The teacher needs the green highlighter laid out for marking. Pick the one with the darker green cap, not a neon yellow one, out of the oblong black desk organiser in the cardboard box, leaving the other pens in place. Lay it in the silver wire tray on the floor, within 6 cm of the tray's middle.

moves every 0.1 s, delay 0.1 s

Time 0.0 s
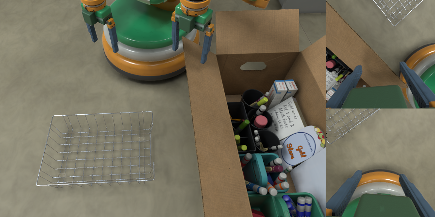C556 R453642411500600500417500556080e409589437 L518626381500600499417500556080e560589400

hold
R500497500 L500497501
R500490500e500491500 L500490501e500491500
R500483501e500482500 L500482500e500482500
R500480501e500479500 L500479500e500478500
R500482500e500481500 L500482500e500481501
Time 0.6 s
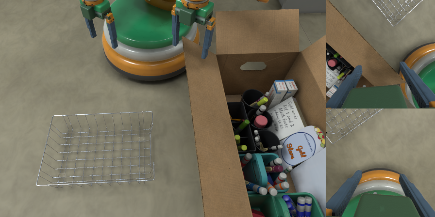C556 R453637411500600500417500556080e409585437 L518621381499600500417500556080e559585400

R500488500e500488500 L500488501e499487500
hold
hold
hold
hold
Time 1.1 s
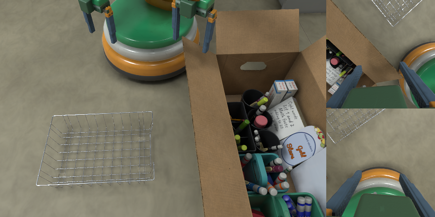C556 R453633411500600500417500556080e409579437 L518617381500600500417500556080e559580400

hold
hold
Le502495501
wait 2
Re500500499 Le502495502
L501500500
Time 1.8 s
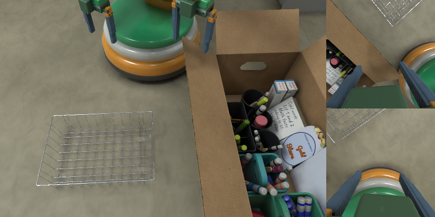C556 R453633411500600500417500556080e409579437 L518617381500600500417500556080e560579400

L502499500499500500460
L510498495499503501460e505502507
L519499490499508501460
L528504485498512502478
L535510481497515503500
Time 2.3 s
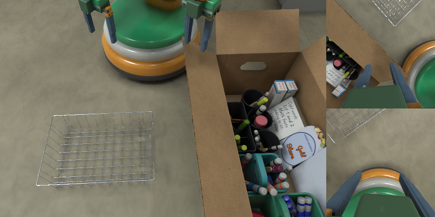C556 R453633411500600500417500556080e409579437 L522616379498600499421499561032e562579404

L537518480497516503500
L535525481497517503500e504517517
L533529482496517502500e502517514
L531532483496517502500e500516510
L530534484496517502500
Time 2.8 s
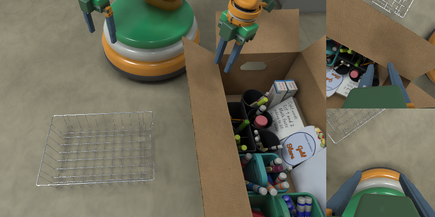C556 R453633411500600500417500556080e409579437 L541627368490599496442497582028e565587414

L528536484495517502500e498511503
L526537485495517502500e497509499
L524538486495517502500e496506493
L523539486496517503500
L522538486496516503500
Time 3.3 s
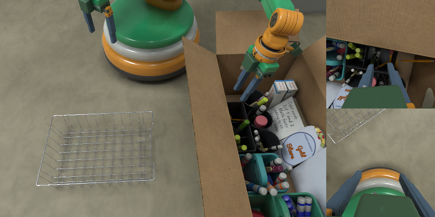C556 R453633411500600500417500556080e409579437 L555645360483598495468499595028e564592414

L519533488496514502500
L515525490496511501500
L510513493497506499500
hold
hold
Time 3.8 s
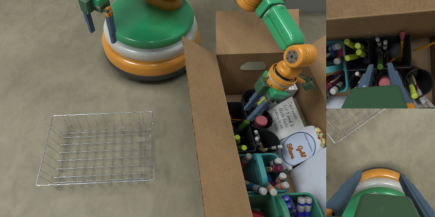C556 R453633411500600500417500556080e409579437 L565662354477597495493503600028e558592402

hold
L500507500499500496500
L500514500499500493500
L500518500500501492500
L500518499500501492500
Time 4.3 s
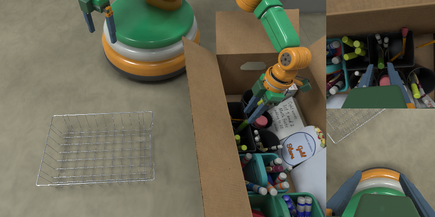C556 R453633411500600500417500556080e409579437 L566666354483598494494505600028e558594404

L499517499
L498515500
L498509500
hold
hold
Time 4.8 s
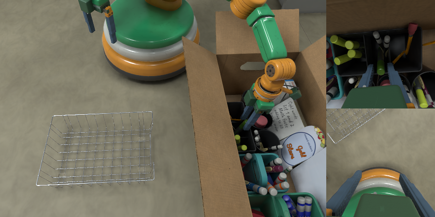C556 R453633411500600500417500556080e409579437 L566674354490599495495505600028e556598402

L500499500500500500494
hold
L500499501500500500494
hold
L500499501499500499494
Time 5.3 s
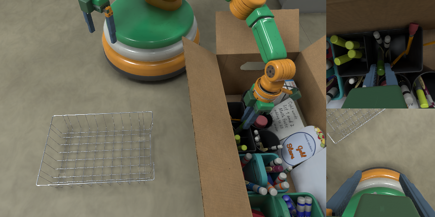C556 R453633411500600500417500556080e409579437 L566675353490599495495505600017e555598402

hold
L500499500500500500494
L500499500
hold
hold
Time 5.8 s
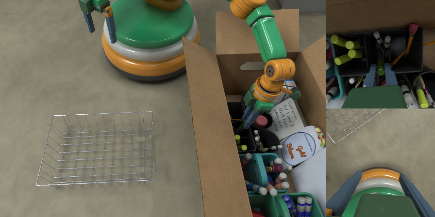C556 R453633411500600500417500556080e409579437 L566674353491599495495505600016e556598402

hold
hold
L500499501
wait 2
R502499497499503496494 L502488502
R504497492498507493500 L504476502
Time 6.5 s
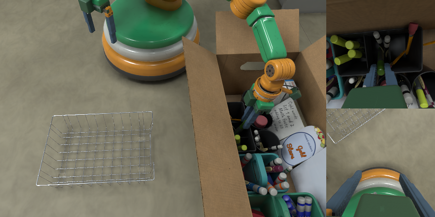C556 R453633411500600500417500556080e409579437 L566674353491599494495505600016e556598402

R506496488497509490494 L505468502
R508496486496511487500 L508462502
R509496485495512486494 L510455502500500500500
R509495484495512486500 L510450502498499501500
R508494483495512486494 L504447501493499504500
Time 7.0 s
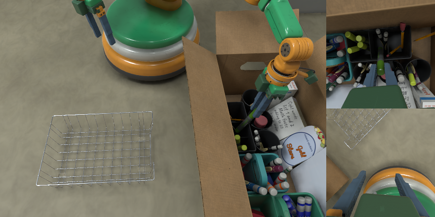C556 R456631404520598493430519569062e405582440 L569656354490599494495506600016e562589406

R508494484496512486500 L496447501488498507500
R508494484496513486494 L490448502487498508500
R508494483495513486500 L485448502488499510500
R507494483495512486494 L479449503490500512500
R507494484495512486500 L474451504492501513500
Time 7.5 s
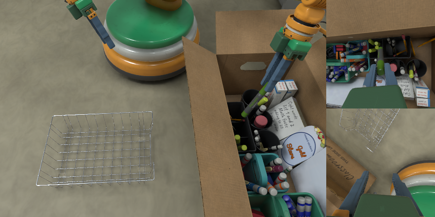C556 R461628394542588478456540581050e402588444 L566627354478594474491525596016e565590415

R507494484495513486496 L468454505494502513500
R507493483495512486500 L463458506496503513500e500495496
R507493483496512486500 L457465507497504513500e500496496
R507493483496512486500 L452471508499505514500e499498495
R507492484495512486500 L448480509501506514500
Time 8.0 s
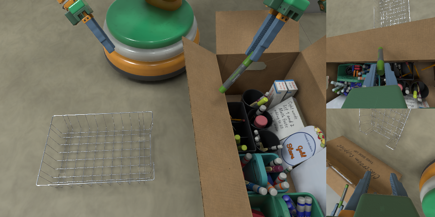C556 R465624385557573461489554583040e401594448 L548604357457583465488533594016e565589414

R506492484495513486500 L445489510503507514500
R505493483496513487500 L444498510504508514500
R505493484496512487500 L444505510505508514500
R505494487496510488500 L446512511507508513500
R503495490496507491500 L448517511508509512500e499503500
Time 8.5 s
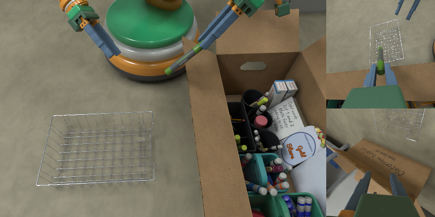C556 R468620375561554442523558578040e403602451 L518600361436573476493525597016e564591412

R502497495498504495500 L451520510510510511500
L455522510511509510500
L462520508509507508500
L472516507507506506500
L486509504504503503500
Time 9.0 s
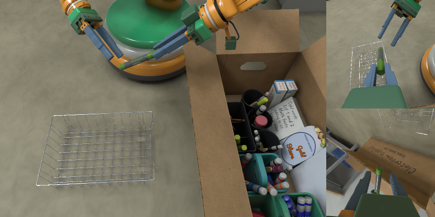C556 R469619373561546436533558574040e404605452 L493611366422563501506507600016e562590409

L496503501
hold
hold
R502500499498497497500
R504501498496494493500
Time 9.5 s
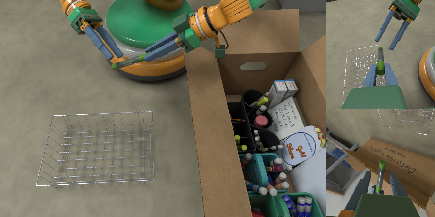C556 R469619373562546437533558574040e404605452 L489614367421560505509503600016e562590407

R504501498495492490500
R503500499495491488500
R503500499494490488500
R504499499493490488500
R504498500493490487500
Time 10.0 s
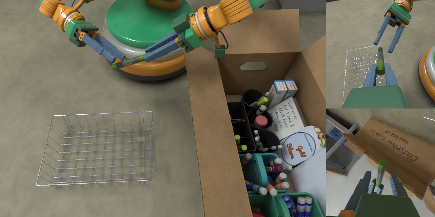C556 R471619371580525445532559574040e407609453 L489614367421560505509503600016e562590407

R504498500493489487500
R503498500493489487500
R503498500493490487500
R502499500494490488500
R501499500495492490500
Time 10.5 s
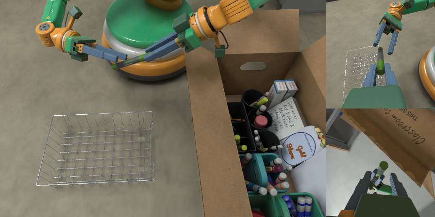C556 R473618371592496461533560573040e419612446 L489614367421561505508503600016e562590407

R501499502497496494500e521471473
hold
hold
hold
hold
hold
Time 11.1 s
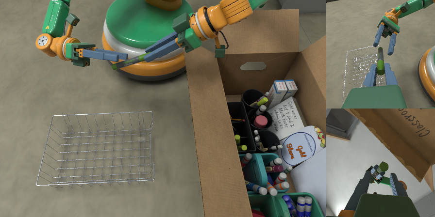C556 R474618372594487467533560573040e427602436 L489614367420560505509503600016e562590407

R498504498502502502500e493512509
R499506497503505504500
R501506498503507506500
R503506497504508506500
R505505496504507505500
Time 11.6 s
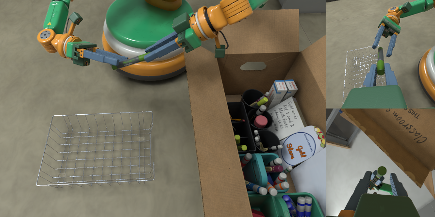C556 R473620370591496460535559573040e423611443 L489614367420560505509503600016e562590407

R506503496502505504500
R504501498501502502500
hold
R500499500
R500499500500500500472
hold
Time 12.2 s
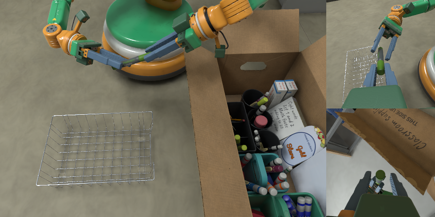C556 R475621369589502454536558573040e421614447 L489614367420560505509503600016e562590407

hold
hold
L500499500500500501500
hold
R500500501499500500495
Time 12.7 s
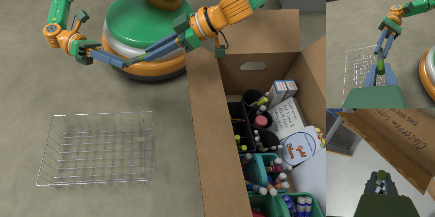C556 R475621368589502454536558573016e421613447 L489614367421561505509503600016e562590407

hold
hold
R500500501500500500500 L500499500500500500514
hold
hold
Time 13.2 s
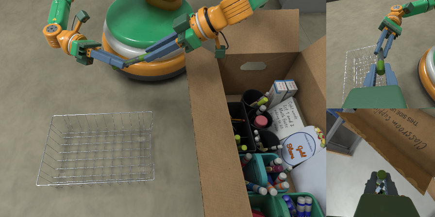C556 R475621368589502454537558573015e421614447 L489614367420560505509503600017e562590407

hold
hold
R500497500500500504500 L500500501500500499500
R500496500500500508500 L500501501500500497500
R500494501501500511500 L501501501499500495500
R501493501501500514500 L502501500499499494500
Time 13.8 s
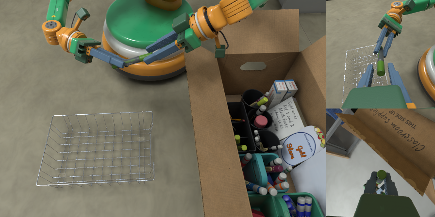C556 R475621368588508454533560573015e419613447 L489614367422562506509503600030e562589407

R502492501501500515500 L502502500499499493500
R502491501501501515500 L502503500499500493500
R503490501501501515500 L503502500499500493500
R504490500501500515500 L503502500499500492500
R505490500501500515500 L502502501500500493500
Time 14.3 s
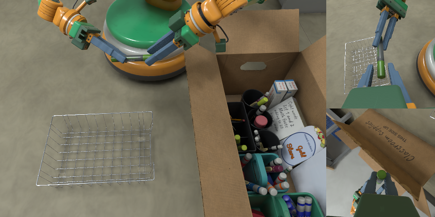C556 R477617369582534453516565574015e411604445 L491615367430571504509503600030e561586405

R506491500501500515500 L502502501500500494500
R505492500501500512500 L502501501499500495500
R503494500501501509500 L501500500499500496500
R502496501500501505500 L501500500
hold
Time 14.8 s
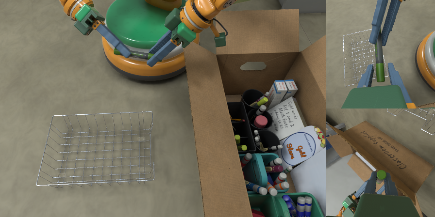C556 R480612368570554454500565576015e410591438 L491616367438579503509503600030e560583402

hold
L499499501500500500494
hold
L500500500500500500494
R500500500
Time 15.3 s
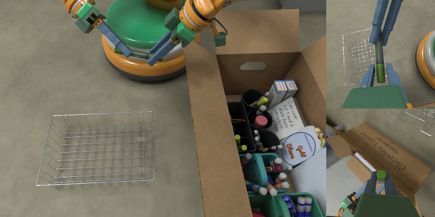C556 R480612368569555454499565576015e410591438 L492616367439579503509503600024e560583402

L500500501500500500494
hold
R500499500500500500500 L500499501500500500494
hold
hold
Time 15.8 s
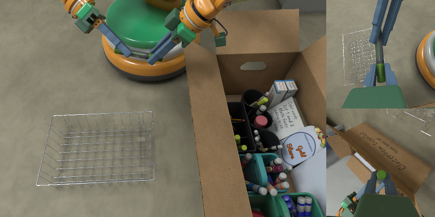C556 R480612368570555454499565576015e411591438 L492616367439579503509503600016e560583402

hold
R500500501500500500517
hold
hold
hold
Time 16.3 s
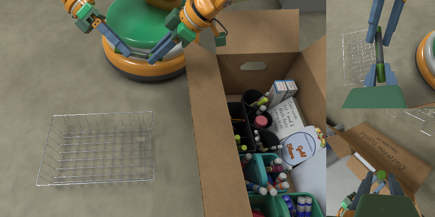C556 R480612368570555454498565576032e411591438 L492616367439579504509503600016e560583402

hold
Le499503499
Le497508498
L499500501e496512498
Le496512498
Le495512497
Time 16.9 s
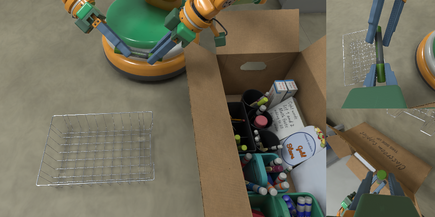C556 R480612368570555454498565576032e411590438 L492616367438579503509503600016e559586402

Le493514496
L499499500e491515495
R498498501500500500540 L497501498500499499500e491514495
R492494506500500500540 L491509493501496498500e493503493
R484489511500500500540 L483518486503492497500e493497490
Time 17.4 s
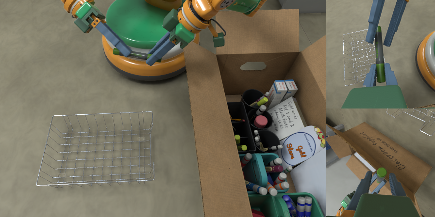C556 R479612369570555454498565576036e410590438 L491616366439579503508502600016e555594399

R476487516500500500522 L476525478503488495500e485500483
R471487520 L471528473503485494500e473510478
R467491523 L468529470503483493500
R465495525 L467530469503483492500
R464498526 L466531470502483492500
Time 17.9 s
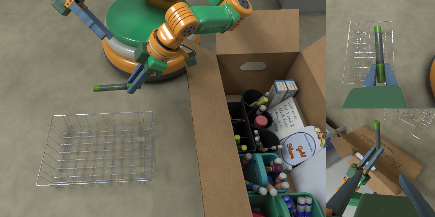C556 R464606379569555454499565576080e399589447 L477632352449586496483494598016e544597390

R466500525 L467533472501483493500
R472500521 L468536475500483493500
R479500516 L469540479500482494500
R489500509 L472544485499481495500
R497500503 L475547491498481496500
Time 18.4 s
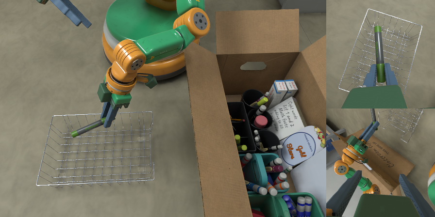C556 R449605389569555454499565576080e390590462 L459653339464592486452494588016e518603383

L478549498497481498500
L482550504497481500500
L486549509495482502500
L490547513494483504500
L494539514494485505500
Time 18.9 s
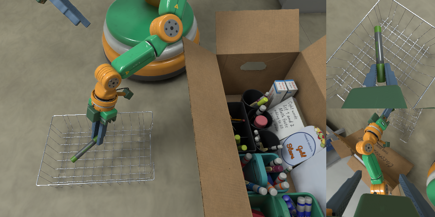C556 R448605390570555454498565576080e390590462 L449679340473591469426501567016e502611390

L497528513495489504500
L499515508498494503500
L500505503
hold
hold
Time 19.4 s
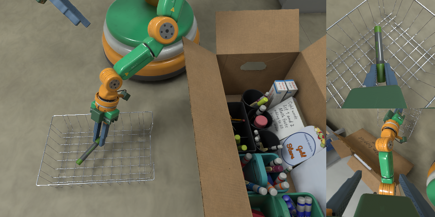C556 R448605390570555454498565576080e390590462 L448690344473588461418500557016e500617397

hold
hold
L501500500
hold
L501500500
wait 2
L503508505
L506516509
L507517510
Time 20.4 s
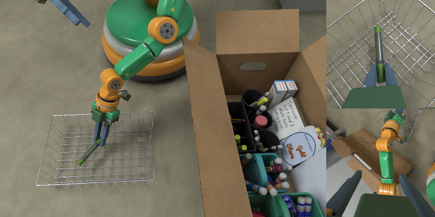C556 R448605390570555454498565576080e390590462 L449691344473588461418500557016e500617398

L506515509
L505514508
L504511506
L503506503
hold
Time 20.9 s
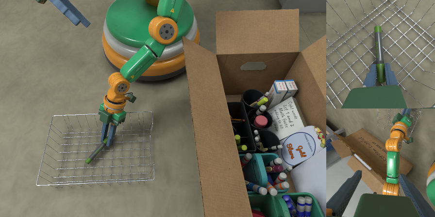C556 R448605390570555454498565576080e390590462 L452700349473588461418500557016e500619401

hold
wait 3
L499499501
hold
hold
L500500500
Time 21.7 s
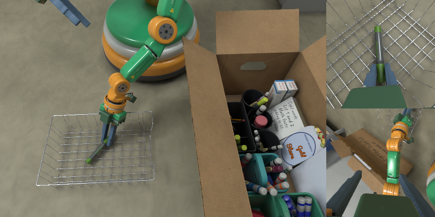C556 R448605390570555454498565576080e390590462 L452700349473588461418500557016e499619401

hold
L500499500500500500510
L500499500500500500507
hold
hold
